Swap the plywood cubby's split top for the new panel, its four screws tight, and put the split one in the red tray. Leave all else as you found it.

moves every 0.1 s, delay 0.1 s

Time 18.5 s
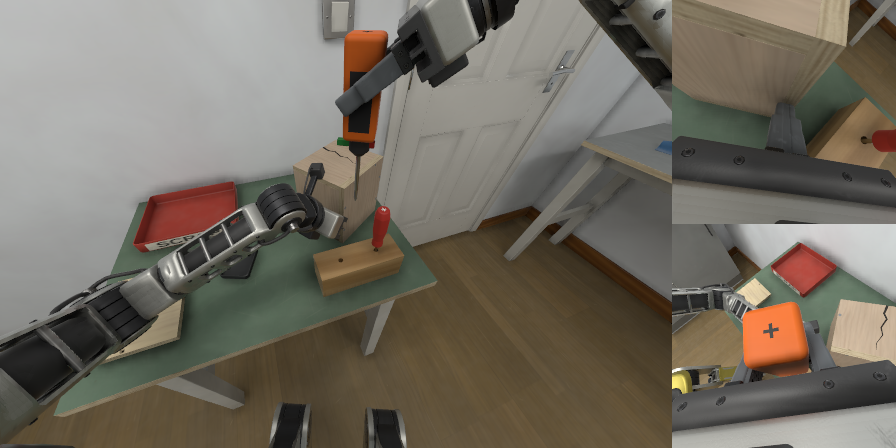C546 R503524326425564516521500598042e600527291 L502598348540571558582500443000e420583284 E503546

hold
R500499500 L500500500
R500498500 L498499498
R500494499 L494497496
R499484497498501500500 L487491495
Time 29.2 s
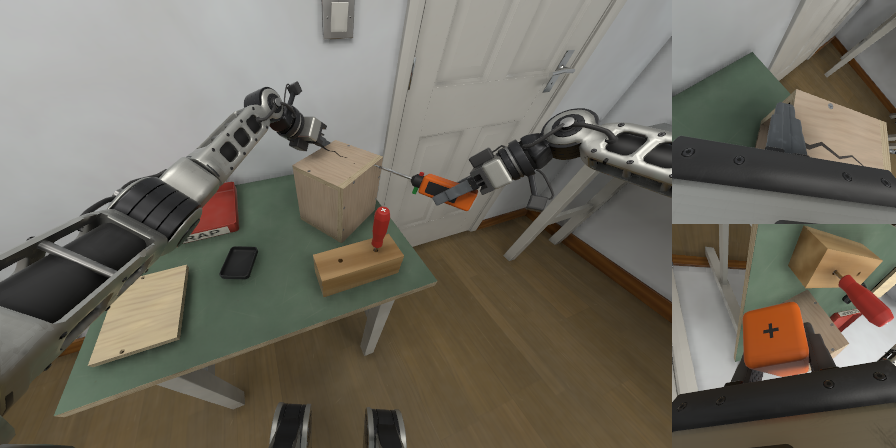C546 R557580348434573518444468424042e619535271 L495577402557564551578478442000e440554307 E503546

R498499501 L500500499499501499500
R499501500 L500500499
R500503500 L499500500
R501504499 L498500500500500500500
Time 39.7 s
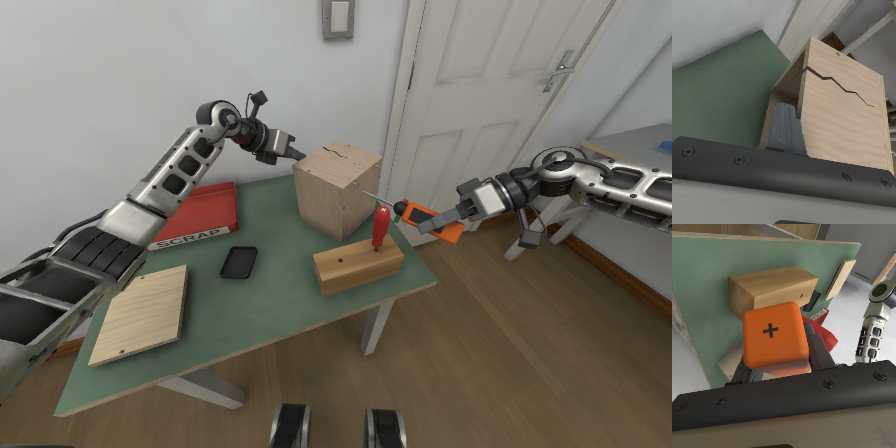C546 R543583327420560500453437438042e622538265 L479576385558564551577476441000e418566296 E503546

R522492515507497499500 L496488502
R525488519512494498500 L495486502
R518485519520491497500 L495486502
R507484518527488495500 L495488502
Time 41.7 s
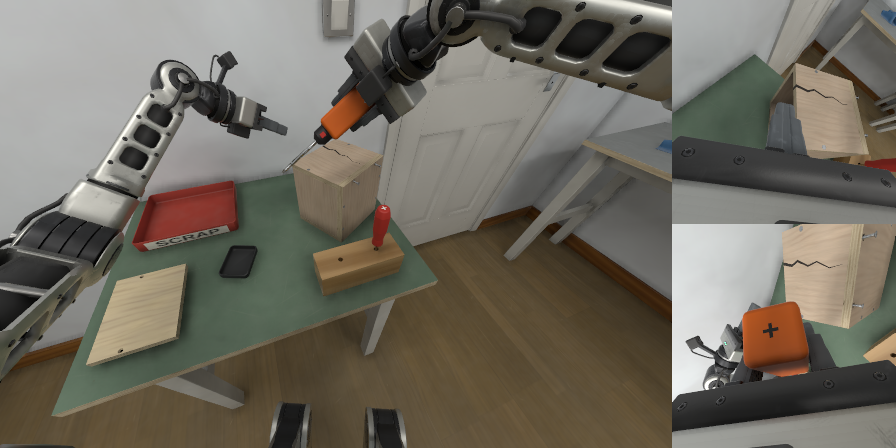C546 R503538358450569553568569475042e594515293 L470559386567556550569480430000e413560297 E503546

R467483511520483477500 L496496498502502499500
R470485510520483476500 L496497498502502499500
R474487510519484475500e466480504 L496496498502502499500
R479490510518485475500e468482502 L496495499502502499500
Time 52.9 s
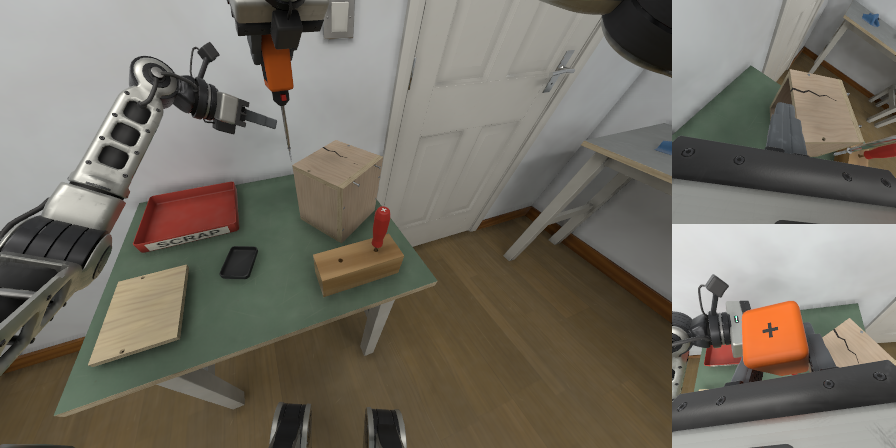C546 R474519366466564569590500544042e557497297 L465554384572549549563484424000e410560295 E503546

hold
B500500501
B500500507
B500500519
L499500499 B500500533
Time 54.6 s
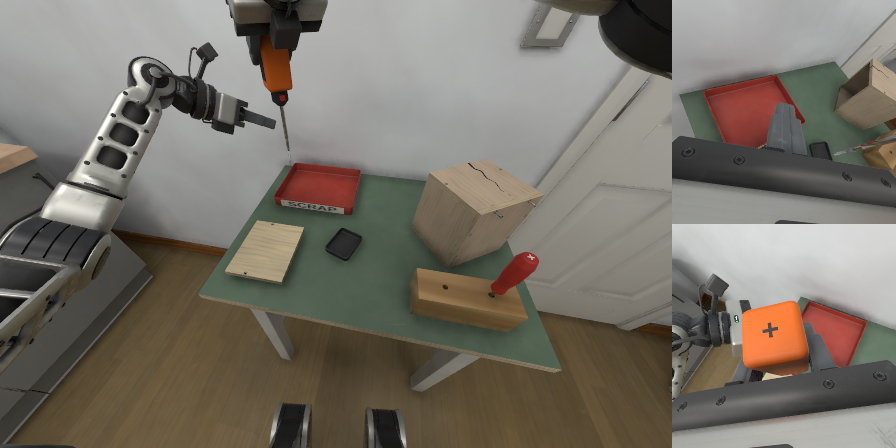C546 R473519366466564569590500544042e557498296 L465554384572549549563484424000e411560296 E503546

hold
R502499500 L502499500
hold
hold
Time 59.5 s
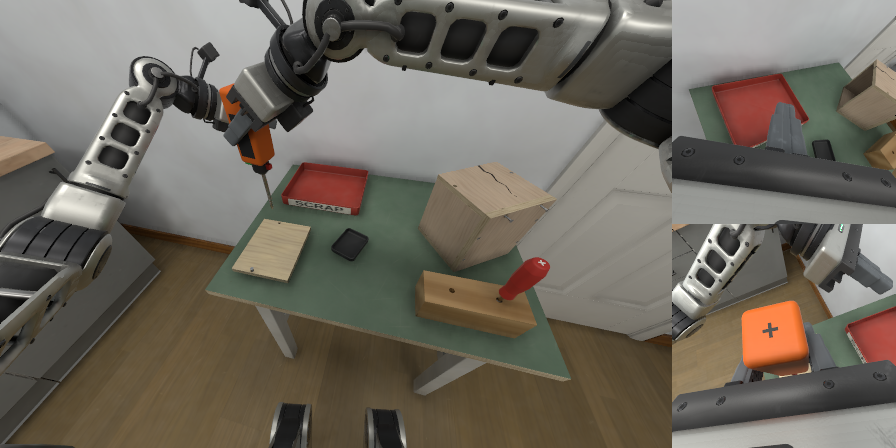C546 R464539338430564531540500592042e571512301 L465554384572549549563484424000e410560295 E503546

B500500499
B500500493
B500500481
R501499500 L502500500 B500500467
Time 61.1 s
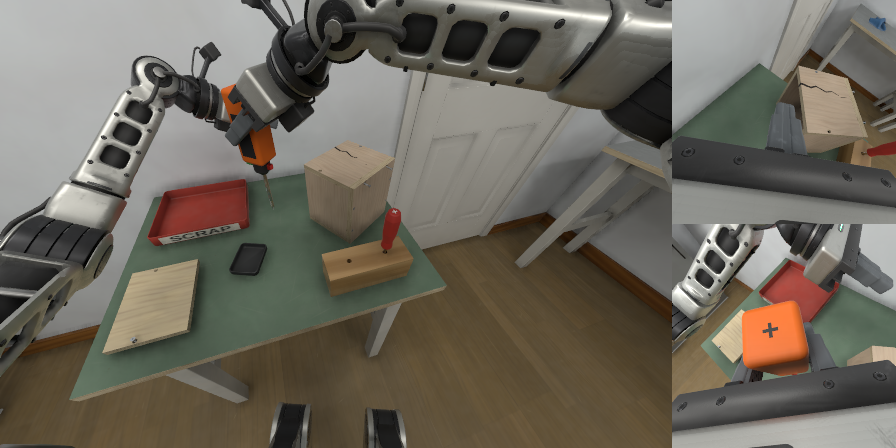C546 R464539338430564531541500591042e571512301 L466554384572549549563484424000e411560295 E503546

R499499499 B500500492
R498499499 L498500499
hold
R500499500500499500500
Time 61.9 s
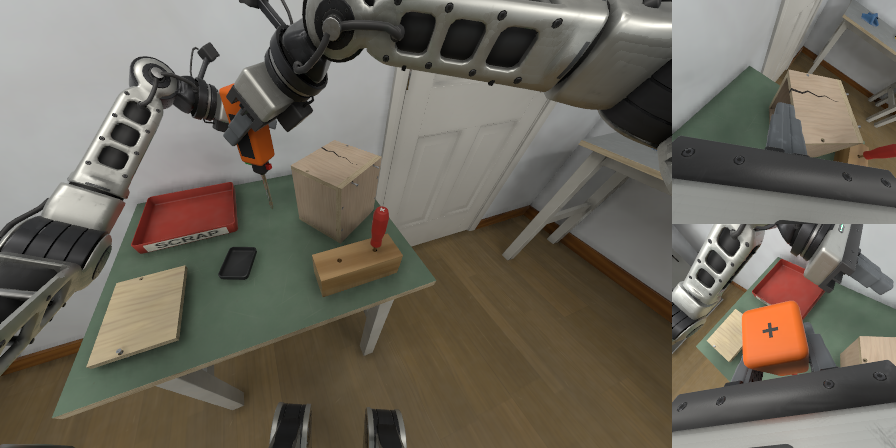C546 R464539338430564530540500592042e571512301 L465554384572549549563484424000e410560295 E503546

R512496517500504499500
R521494531499508499500
R529491544499512499500
R534489551499516498500
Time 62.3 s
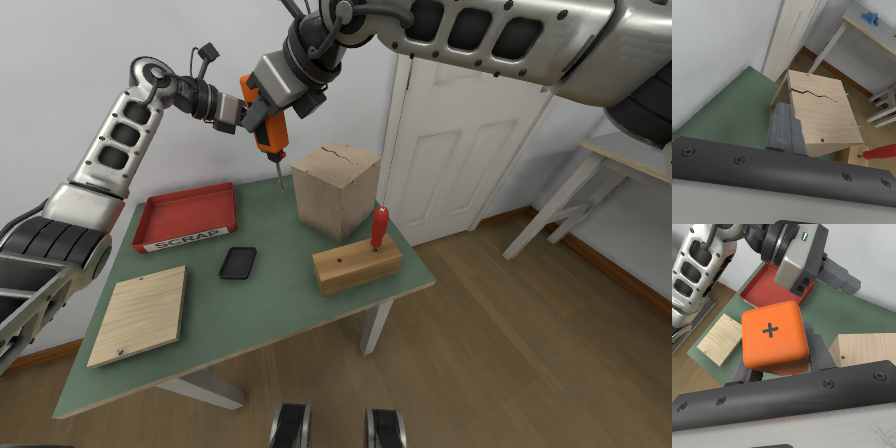C546 R470537349433565536548500588042e572512301 L465554384572549549563484424000e410560295 E503546

R536487553499517498500
R536486553499518499500
R536486553500518499500
R536488553501519499500
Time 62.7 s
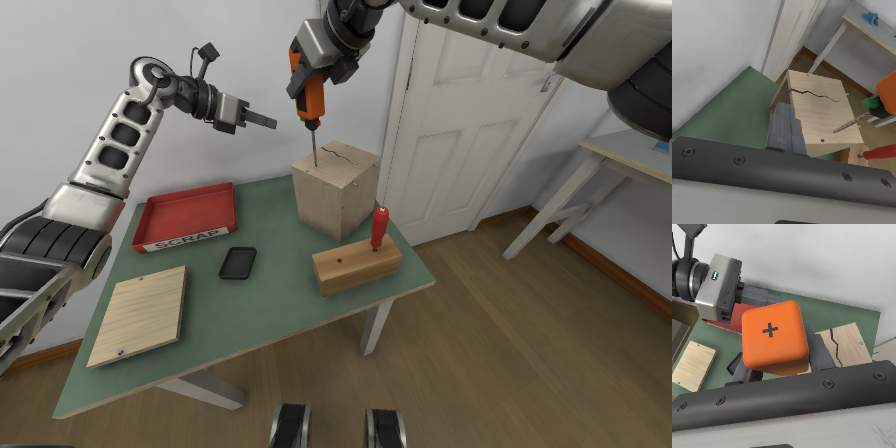C546 R486532373446568550569501572042e572510301 L465554384572549549563484424000e410560295 E503546

R536490553501521500500
R534496550502523501500
R531502544503524501500
R521507530503519501500
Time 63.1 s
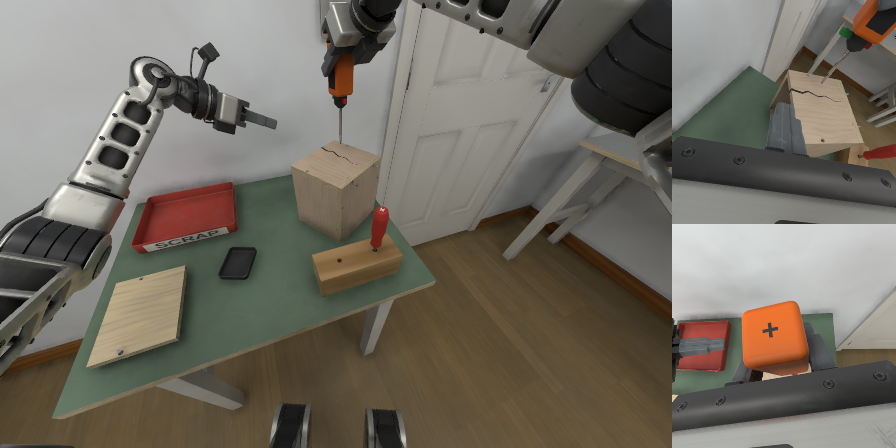C546 R502530395465567566588500547042e563509302 L465554384572549549563484424000e410560295 E503546

R511508517503512501500
R505504507
hold
hold
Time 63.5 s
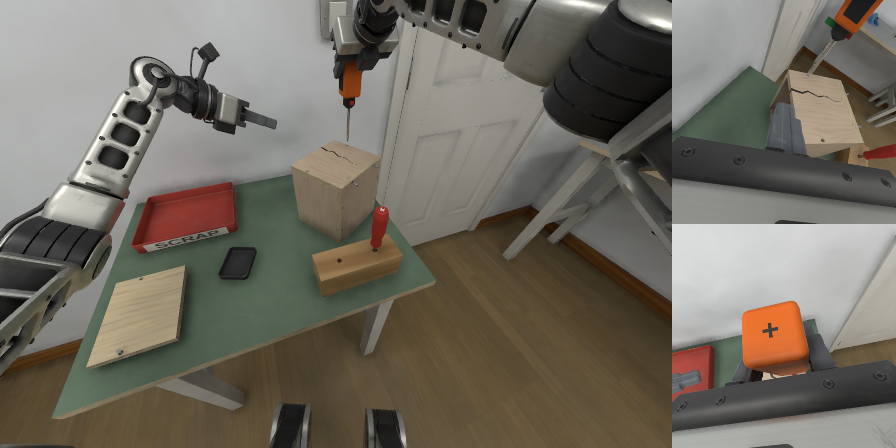C546 R507533402475564572595500533042e558511302 L465554384572549549563484424000e410560295 E503546

hold
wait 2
R499503500
R499506500500501499500
R499506499
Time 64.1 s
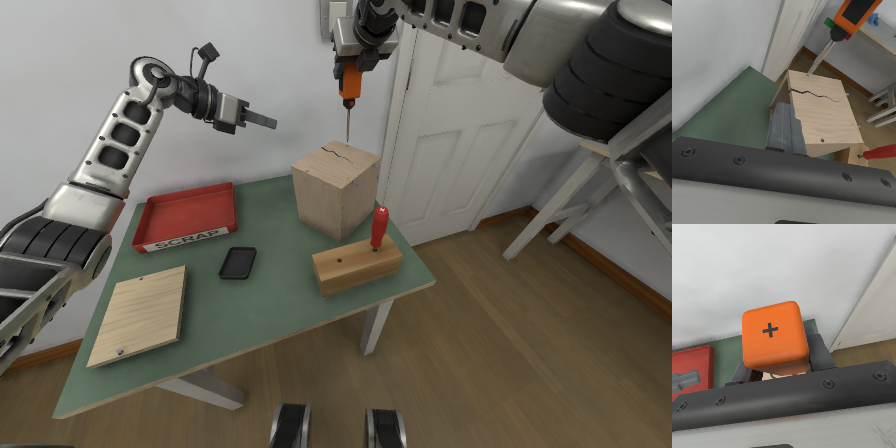C546 R507534402475564572595500532042e558511302 L465554384572549549563484424000e410560295 E503546

R499504499500500500500
R500504499
R501505500
R500507499499500499500
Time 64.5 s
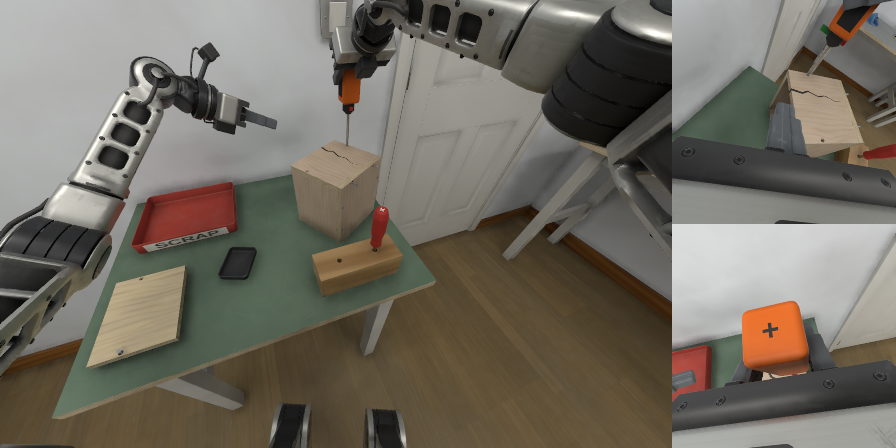C546 R506536402476564573595500532042e559512303 L465554384572549549563484424000e410560295 E503546

R500513499498500499500
R500517498496500498500
R501522499
R501525499495501498500
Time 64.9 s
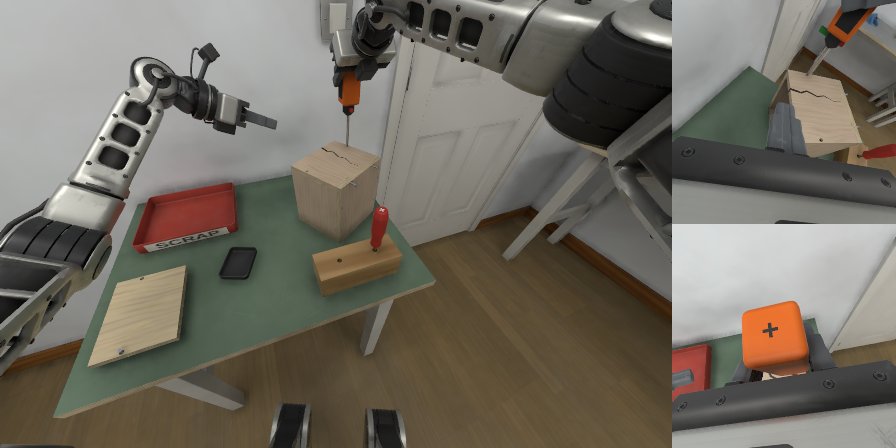C546 R506536402475564573594499533042e560512303 L465554384572549549563484424000e410560296 E503546

R500526499494500498500
R500525499
R500524499
R500523499
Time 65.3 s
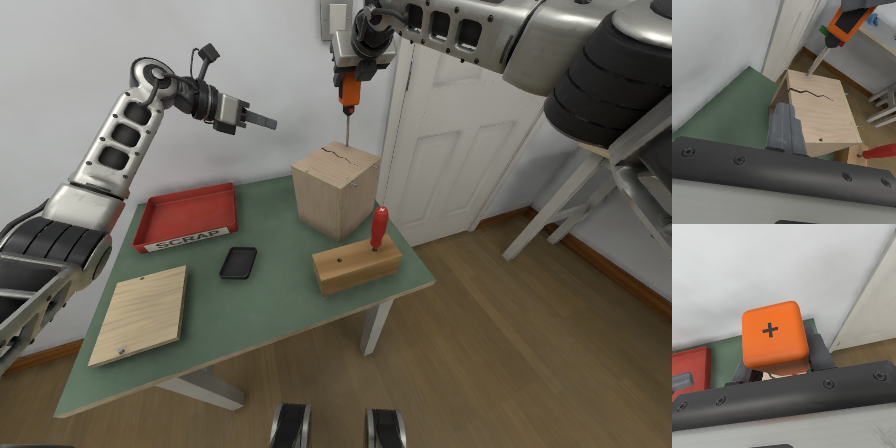C546 R507536402476563574595499531042e560512303 L465554384572549549563485424000e410560296 E503546

hold
R500523499
R500523499
R500523499
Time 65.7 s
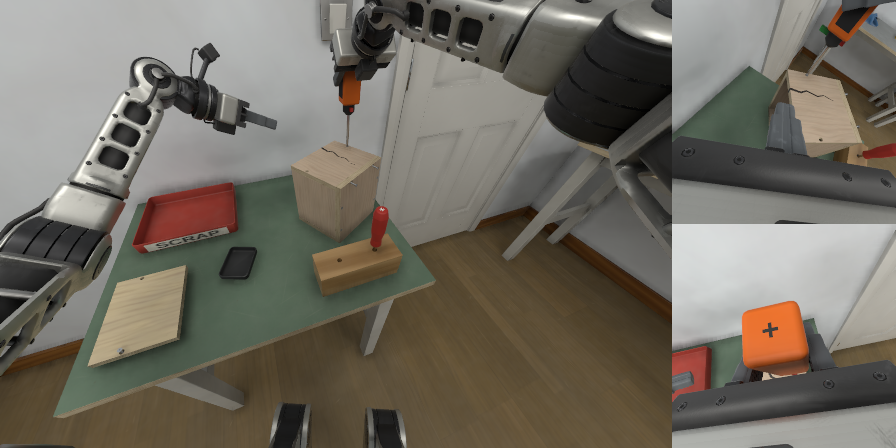C546 R507536402476563574595500531042e560512303 L465554384572549549563484424000e410560296 E503546

R500522499
hold
hold
R500522499
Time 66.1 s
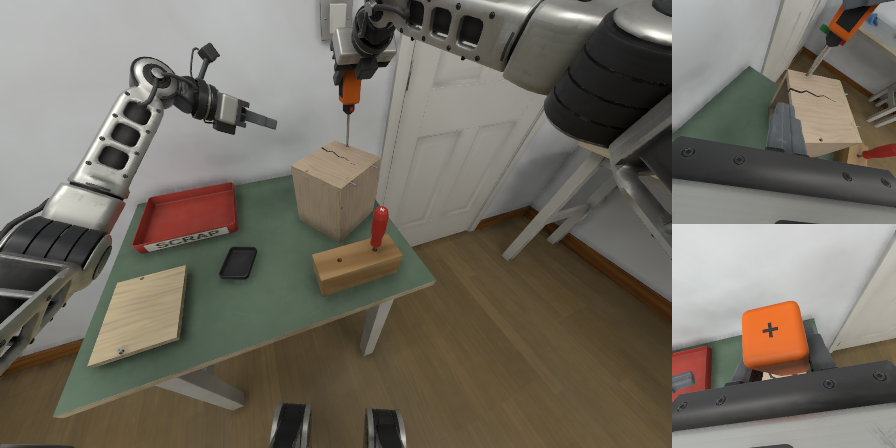C546 R507535402476563573595500531042e560512303 L465554384572549549563484424000e410560296 E503546

R500522499
R500521499
R500521499
R500520499
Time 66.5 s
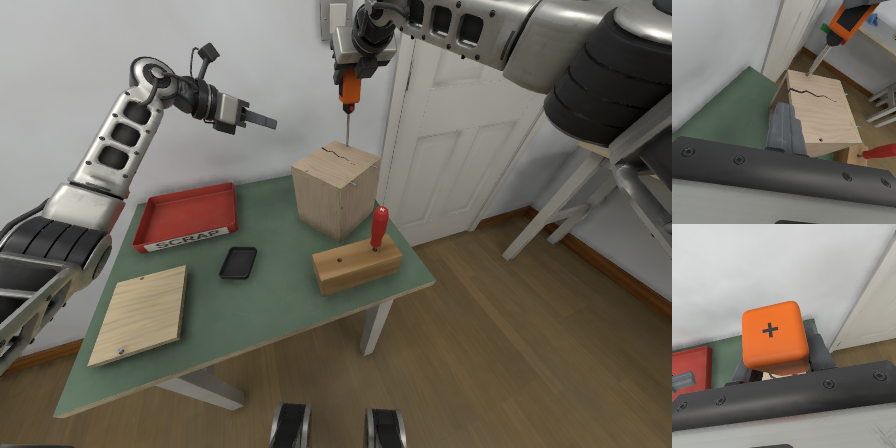C546 R507535402476564573595500532042e559512303 L465554384572549549563484424000e410560296 E503546

R500520499495499498500
R500520499
R500519499
hold
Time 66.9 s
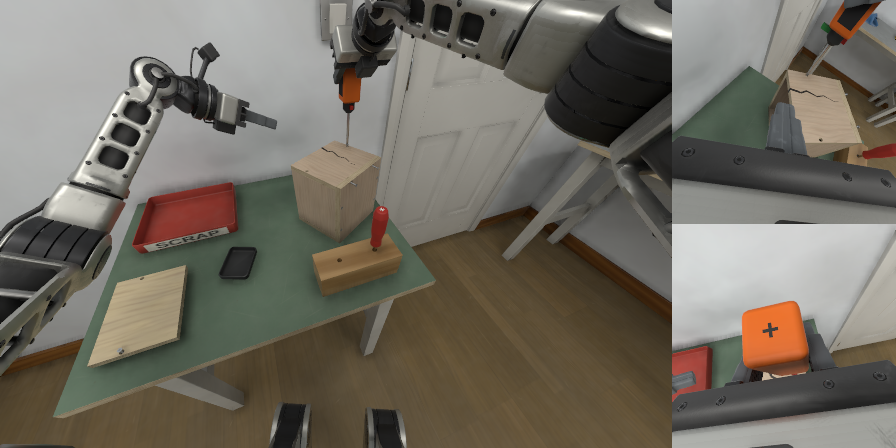C546 R507535402476563573595500532042e559512303 L465554384572549549563484424000e410560296 E503546

R499518499
hold
R500518499
R500517499
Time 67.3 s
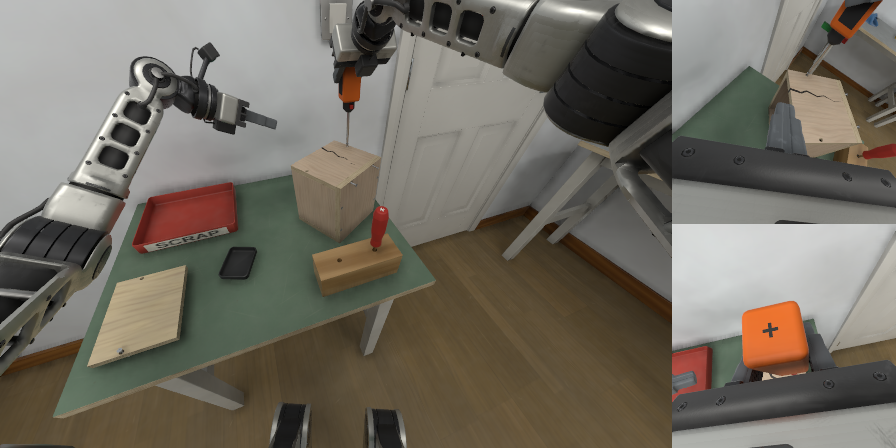C546 R507534402476564573595499532042e559512303 L465554384572549549563484424000e410560296 E503546

hold
R500517499
R500516499
R500516499
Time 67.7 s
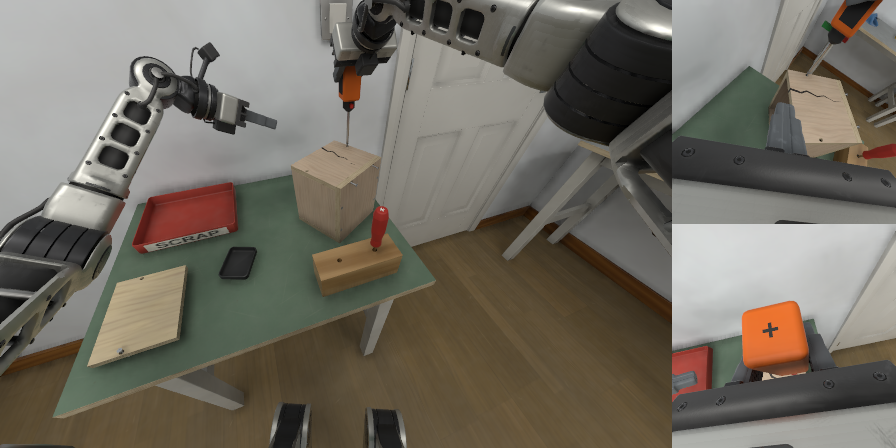C546 R507534402476564573595499532042e559511303 L465554384572549549563484424000e410560296 E503546

R500515499
R500515499
R500514499
R500514499
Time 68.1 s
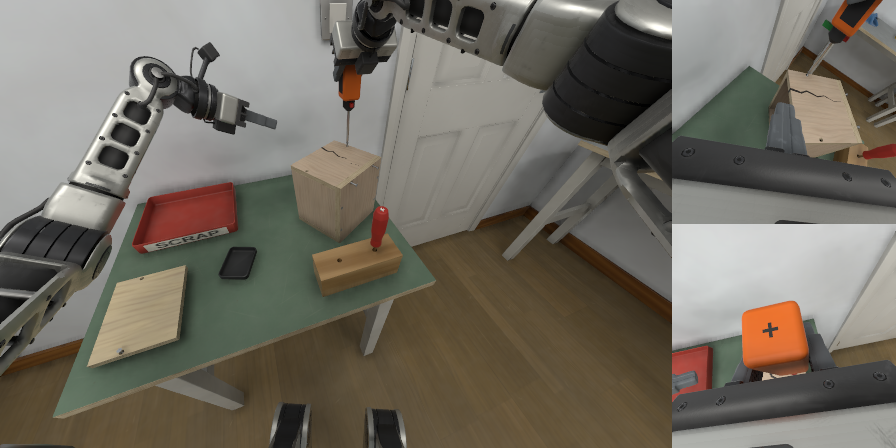C546 R507534402476564573595499532042e559511303 L465554384572549549563484424000e410560296 E503546

R500514499496499499500
R500514499
hold
hold
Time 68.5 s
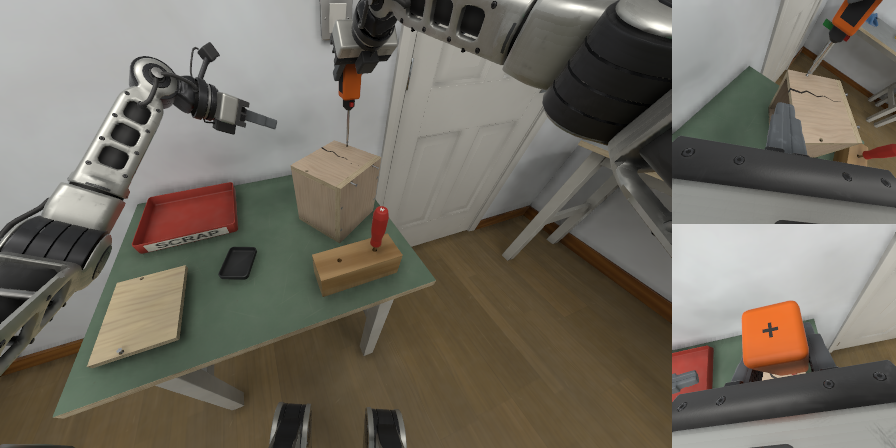C546 R507533402476564573595500532042e559511303 L465554384572549549563484424000e410560296 E503546

hold
hold
hold
R500515499
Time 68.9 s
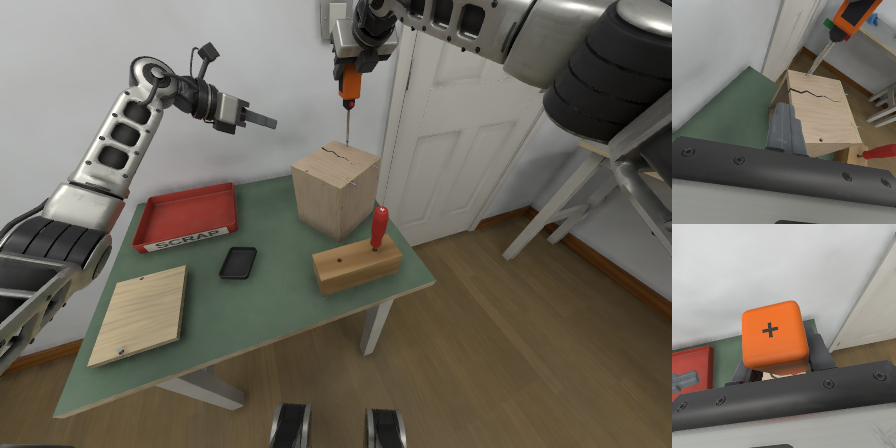C546 R507533402476564573595500532042e559511303 L465554384572549549563484424000e410560296 E503546

R500515499
R500514500
R500514500
R499514499
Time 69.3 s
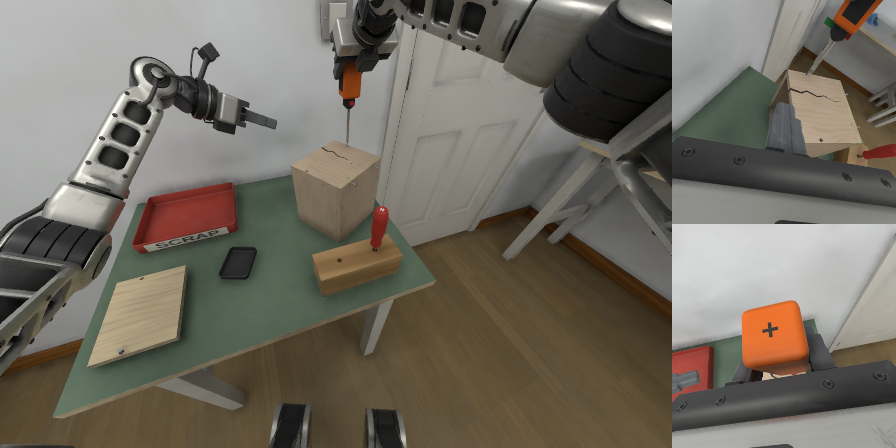C546 R507533402475564573595500532042e558511303 L465554384572549549563484424000e410560295 E503546

R499513499
R500513500
R500512500497500499500
hold
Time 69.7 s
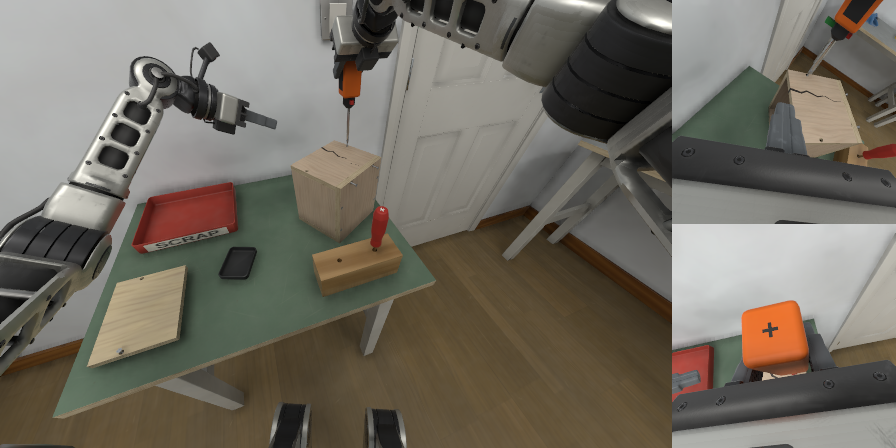C546 R507532402476564572595500532042e558511303 L465554384572549549563484424000e410560295 E503546

hold
hold
hold
hold
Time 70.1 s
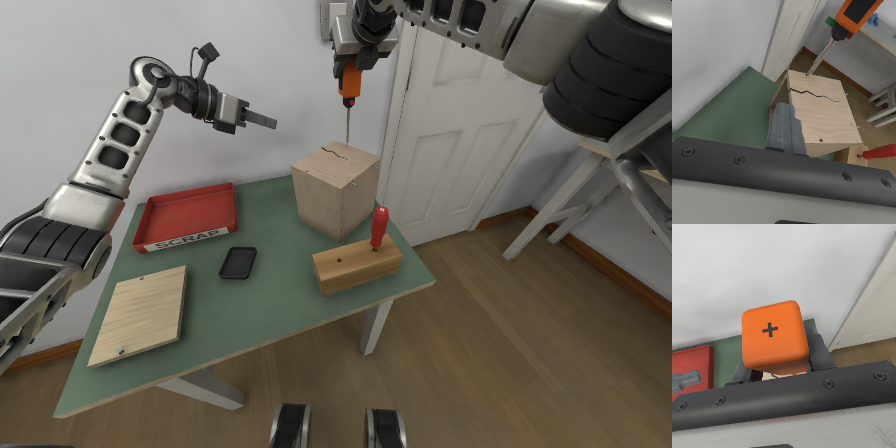C546 R507532402476565572595500532042e558511303 L465554384572549549563484424000e410560295 E503546

hold
hold
hold
hold
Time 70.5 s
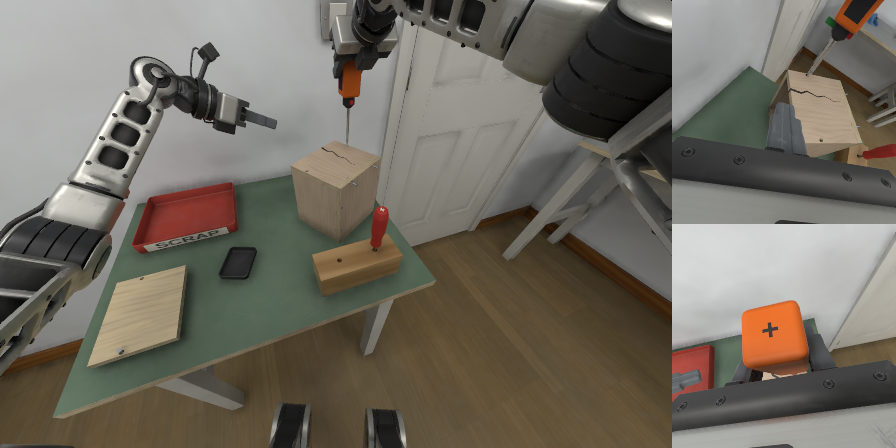C546 R507532402476565572595500532042e558511303 L465554384572549549563484424000e410560295 E503546

hold
hold
hold
hold
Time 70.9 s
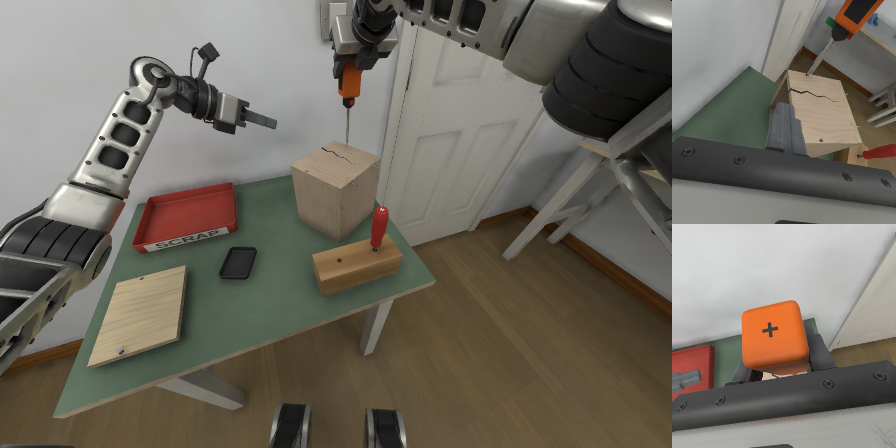C546 R507532402476565572595500532042e558511303 L465554384572549549563484424000e410560295 E503546

hold
hold
hold
R500509501
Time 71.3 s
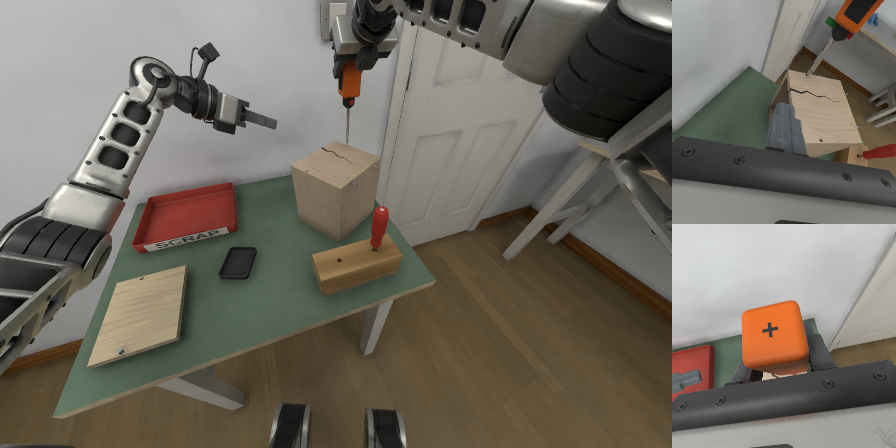C546 R507532402476565572595500532042e558511303 L465554384572549549563484424000e410560295 E503546

R500505502499500500500
R500502502
R499500502500500500500
R498499500
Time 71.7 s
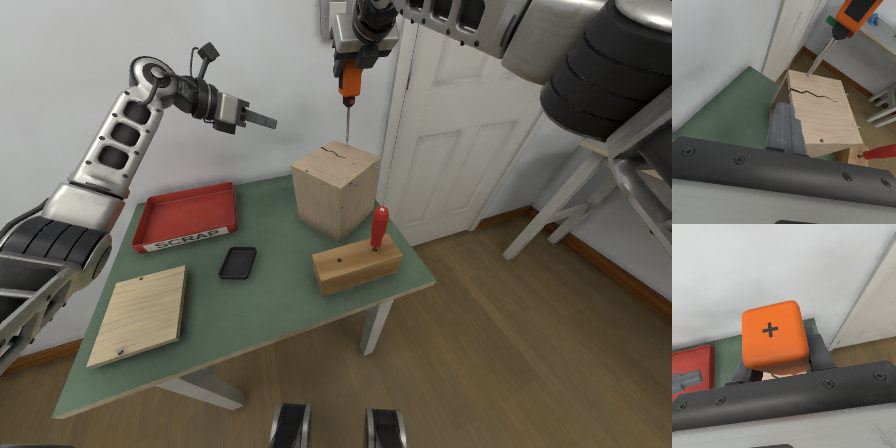C546 R507532402476565572595500532042e557510302 L465554384572549549563484424000e410560295 E503546

R499499498
R501498498
R502498499
R502498501
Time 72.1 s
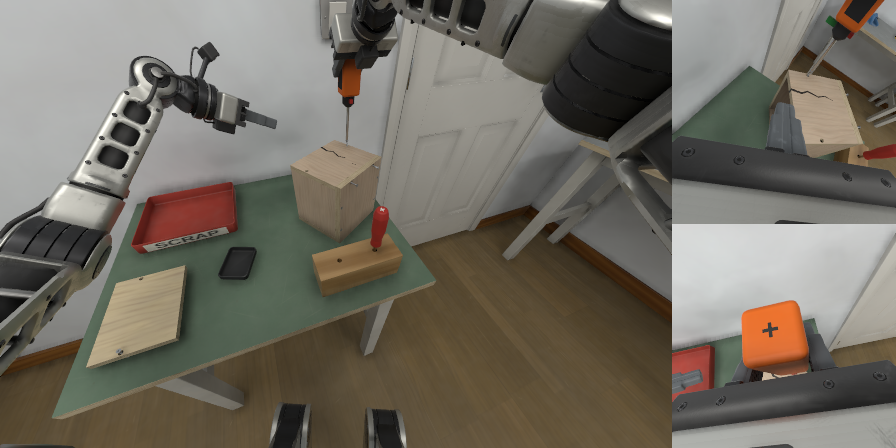C546 R506532402476565572595500532042e558510302 L465554384572549549563484424000e410560295 E503546

R501498502
R499499501
R498499500
R498499499
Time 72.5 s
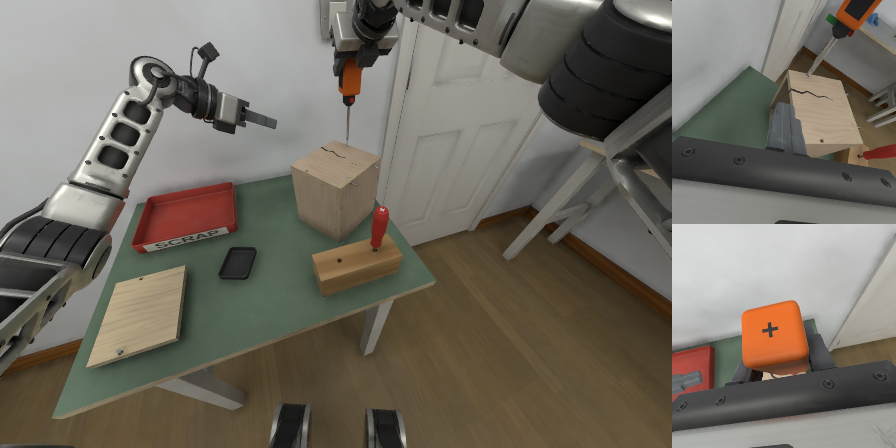C546 R507532402476565572595500532042e557510302 L465554384572549549563484424000e410560295 E503546

R499498497
R501498498
R502497500
R501494500
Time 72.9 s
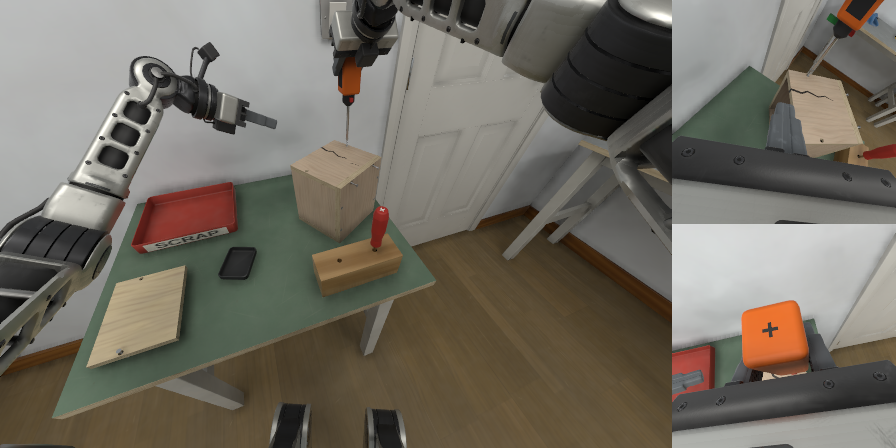C546 R507531402476565572595500532042e557510302 L465554384572549549563484424000e410560295 E503546

R499489500
R500481500
R500475500
R500479499
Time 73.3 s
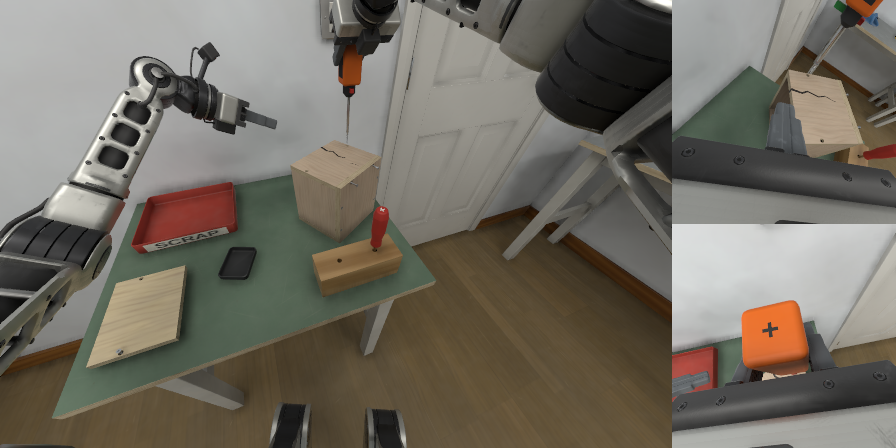C546 R507525402476565572595500532042e555508302 L465554384572549549563484424000e410560295 E503546

R500486499
R500493500
hold
hold
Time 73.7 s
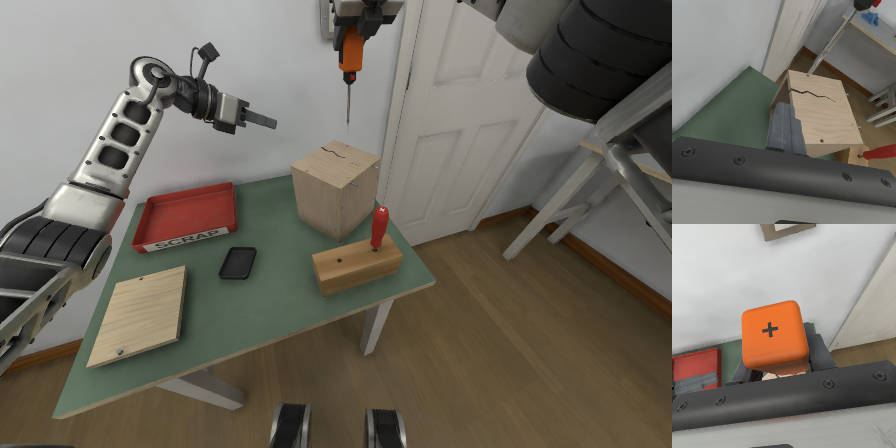C546 R507520402476565572595500532042e551506301 L465554384572549549563484424000e410560295 E503546

hold
R498497496500499500500 L506492500502501498500
R495494491500498500500 L515482502506503496500
R489492480500496500500 L526468503511507492500
R483493468500494500500 L535458504516509487500
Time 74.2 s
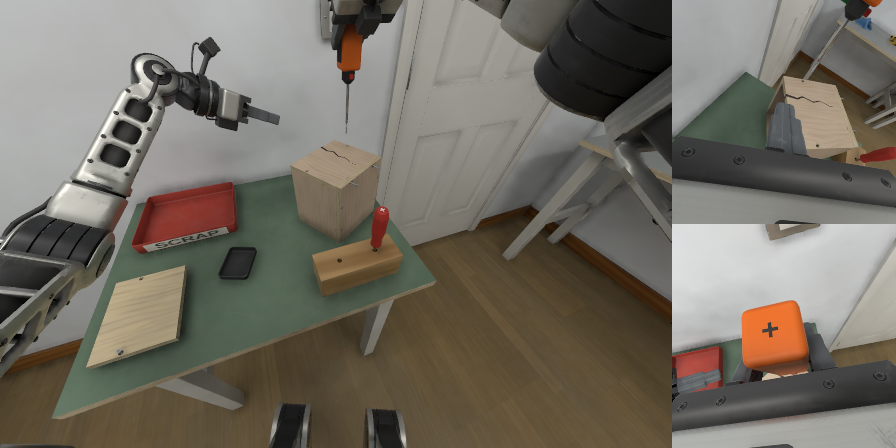C546 R505519400475565572594500533042e553505300 L468550385574545549561486422000e412560296 E503546

R478494458500493500500 L542458503518509486500
R476496455500493500500e524485491 L543463502517508487500
R480497464500495500500 L534476502513506490500
R487499477499497500500 L523489501508503494500
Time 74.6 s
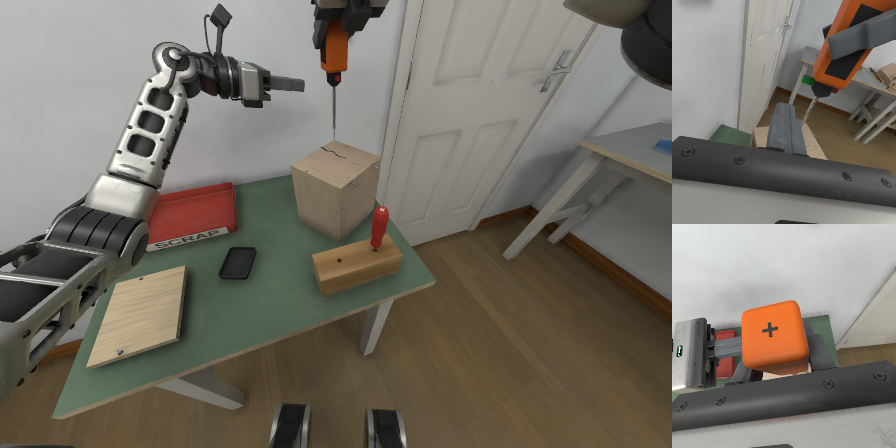C546 R496517384468564569591500542042e565499298 L486533386587517546547496412000e423560301 E503546

R494499490 L512497500503501497500
L504500499501500499500
hold
hold
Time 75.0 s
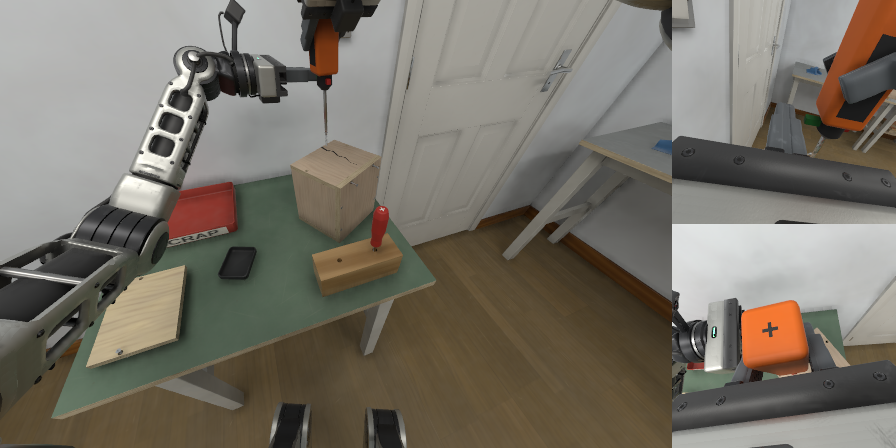C546 R493516378466565568589500545042e566498296 L492530386589509544544500410000e427561302 E503546

L500500498
L502499496
L503499493
L504499491
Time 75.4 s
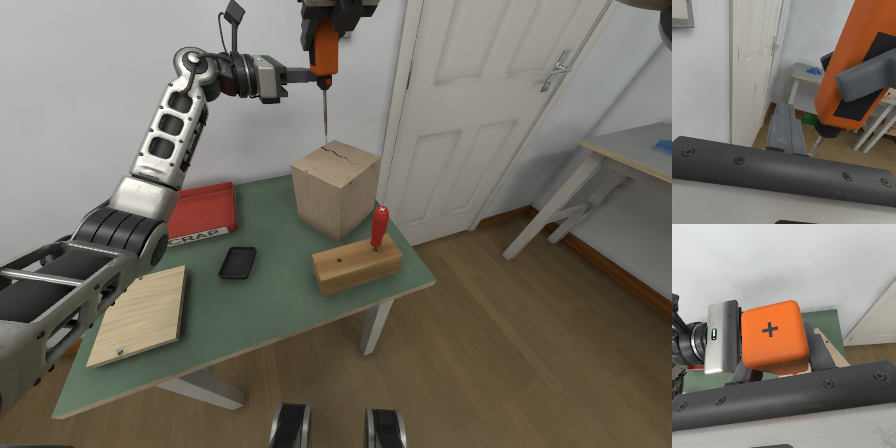C546 R493516378466565568589500545042e566498296 L493530385589509545545500411000e427562301 E503546

L504500491
L504501493
L504500494
L502500496
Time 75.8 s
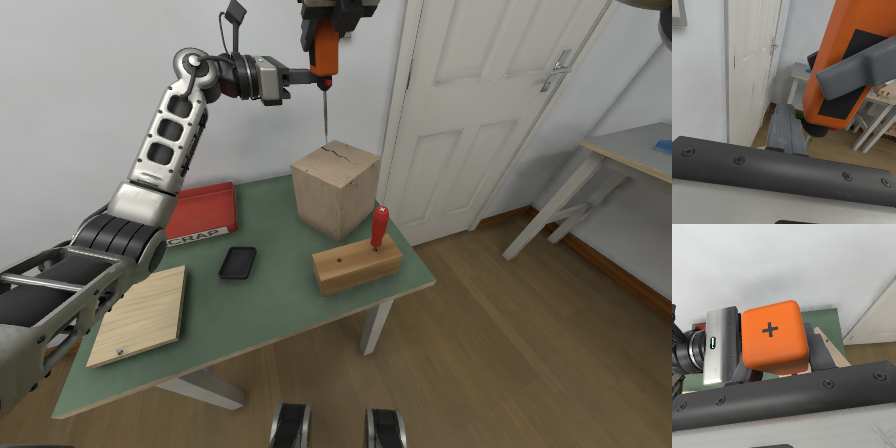C546 R493517377466566568589500545042e566498296 L494529382589509545545500411000e426564300 E503546

L498499498
L495499501
L489498504
L485499506
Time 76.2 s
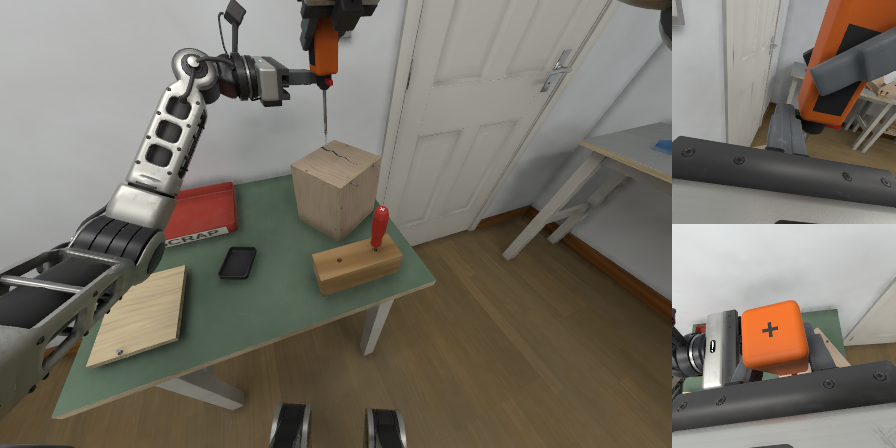C546 R493516378466565568589500545042e566498296 L494529381589509544545500410000e425564300 E503546

L487499505
R500499499 L491499503
hold
L498500500
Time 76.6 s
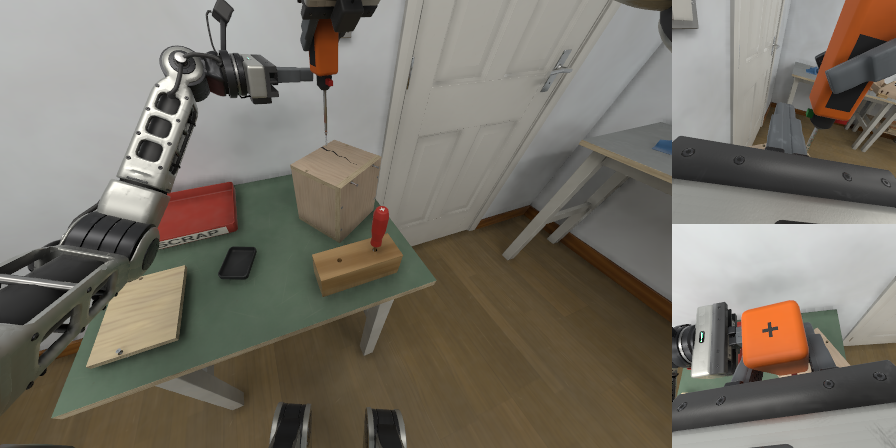C546 R493517378466565568589500545042e566498296 L488529384589509544545500410000e423562300 E503546

hold
L500500500
R500499499 L500501501
R502498495500502500500 L498504506
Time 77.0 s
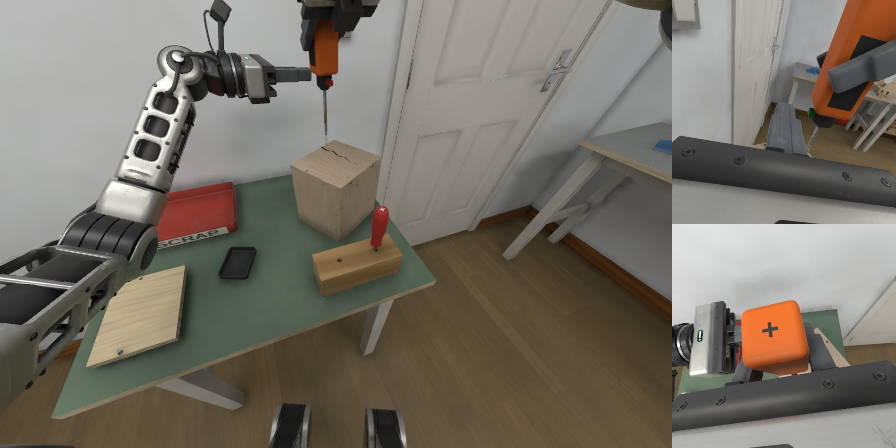C546 R493516378466565568589500545042e566498296 L488529384589509544545500411000e423562300 E503546

R504497490500504500500 L494509512499500499500
R507495484500506500500 L489516517495499497500
R510494478499508500500 L485522520490498494540
R511493475499509500500 L484523515483496490540
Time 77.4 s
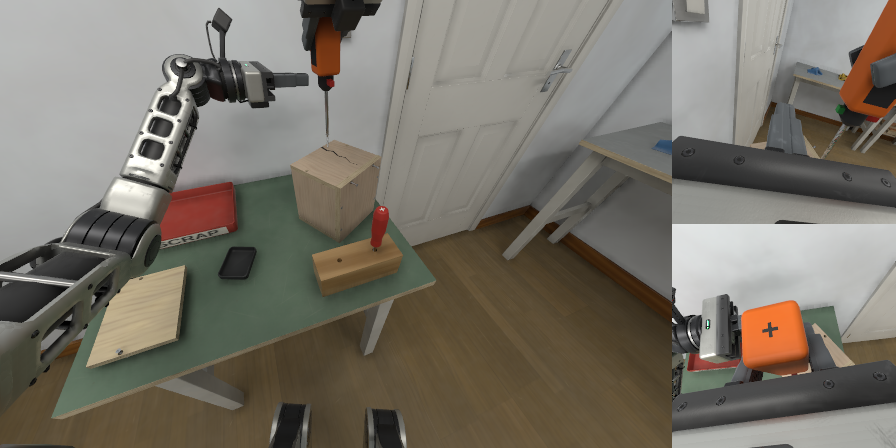C546 R494515373470565570592500540042e569495295 L485533389589508545545496411000e425562301 E503546

R511493475499509500500 L483524507476495486539
R510493476499509499500 L483525498473495484500e495518488
R509494476499509499500 L485525492473495483500
R509494476500509500500 L486524487473495482500
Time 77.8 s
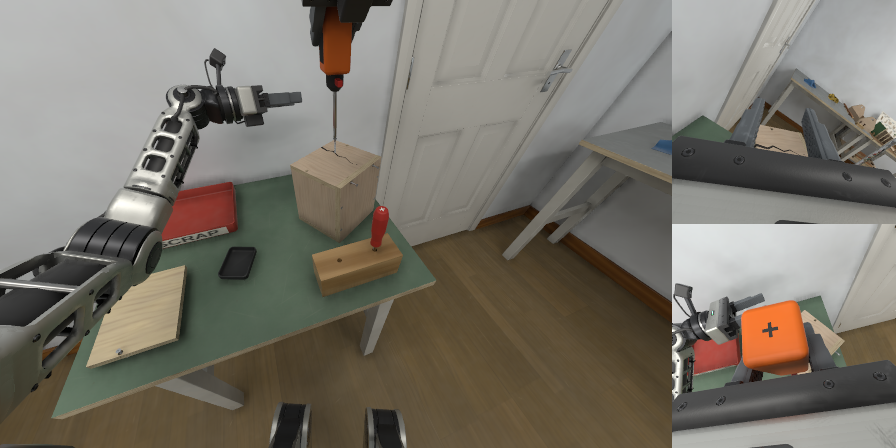C546 R499513363480566573596500527042e573489290 L478544392588506548546458421046e424566298 E503546

R510494477500509500500 L486524483472495482500
R510493477500508500500 L488525481472495482500
R510493476500508500500 L490525480473496481500
R510494476500509500500 L491526480474496480500
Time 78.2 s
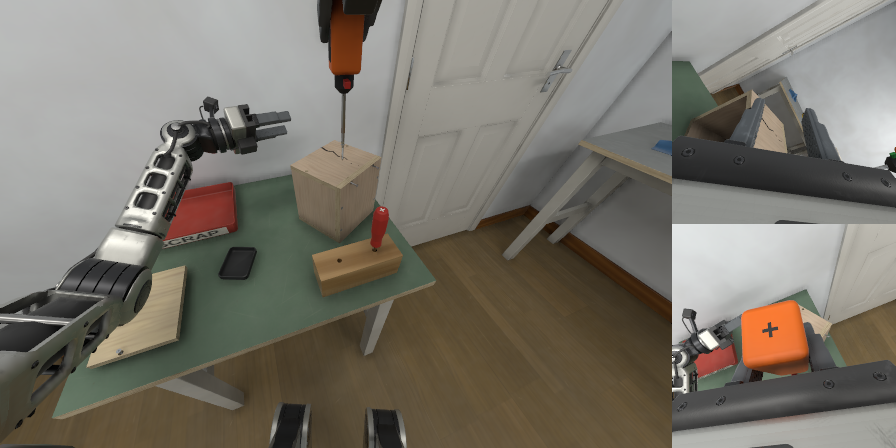C546 R504511352490566575599500513042e576484285 L472556385585504553534419452046e418577288 E503546

R510494476500509500500 L492527481474496481500
R510493476500509500500 L495528484477497483500e498518477
R510493476501509500500 L497527487482498486500e502516481
R508495480501507500500e500489488 L499523492488499491500
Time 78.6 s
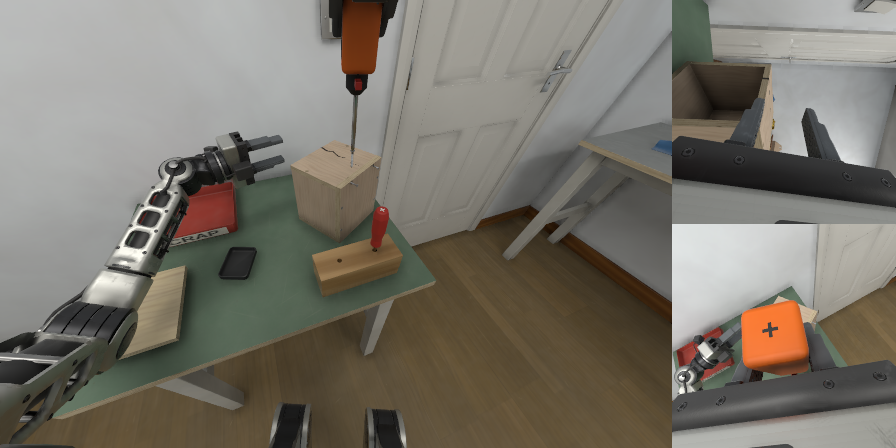C546 R508508341500565576600500500042e577480280 L468568377582501557509401488046e415586277 E503546

R505496486500505500500 L500516496495500496500
R503497493 L500508498498500499500
L500503499
hold
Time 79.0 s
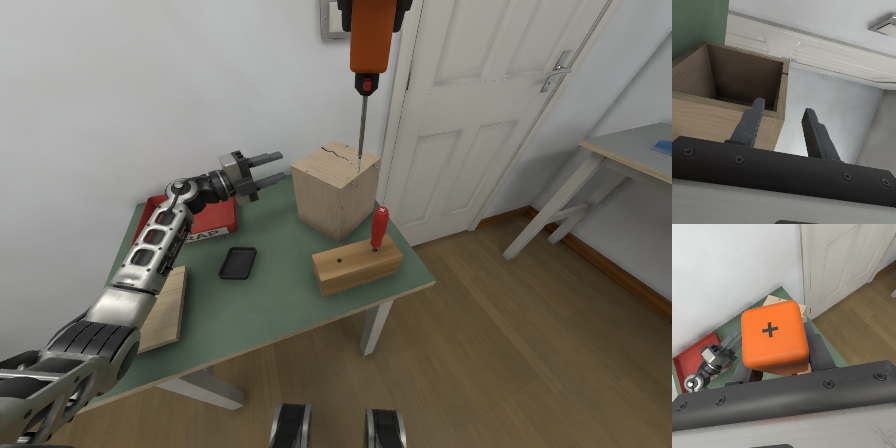C546 R511506335506565576600500492042e577476277 L468575375582500558500400500046e416589272 E503546

hold
L504500502
L508499505
L513499508
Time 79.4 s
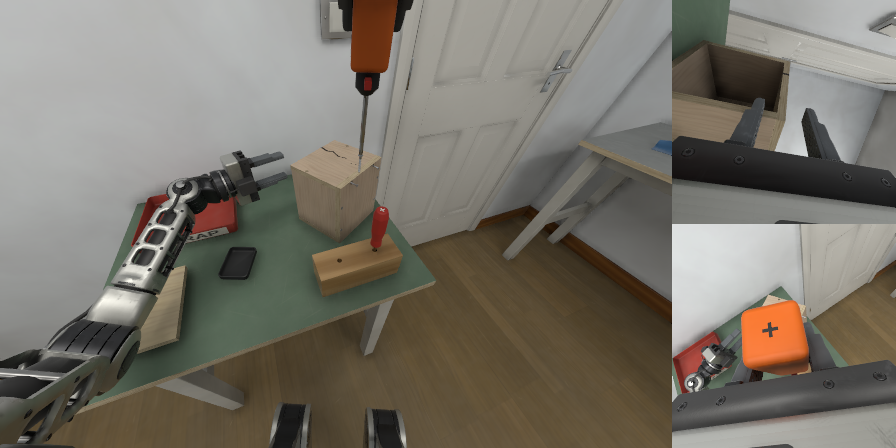C546 R511506335506565576600500492042e578476277 L469575375582500558500400500046e416589273 E503546

L517500510
L520500513501500500500
L522500514
L522499513
